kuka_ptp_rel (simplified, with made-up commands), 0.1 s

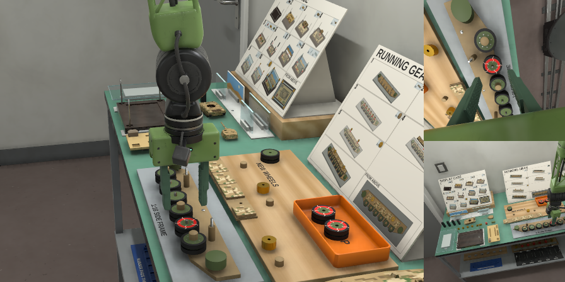R joints 9 58 115 2 7 -100, 764 -112 71, 0 0 -100, -100 2 0, 53. Torso joints 858. Base. Camera 559 -1020 580, 25 89 -39, 96 -27 0

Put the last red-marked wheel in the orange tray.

PTP_REL {A1 0.40, A2 0.68, A3 -0.28, A4 0.34, A5 -0.41, A6 -0.74}
